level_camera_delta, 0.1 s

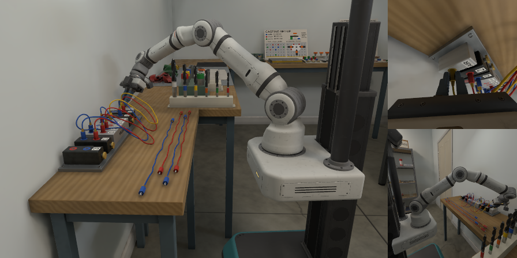R -319 334 1327, -40 76 -51, 78 0 -62, 13. Base. Camera 411, -1 33 94, 100 2 0

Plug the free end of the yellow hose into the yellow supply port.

R501498500499500501487 B500500500
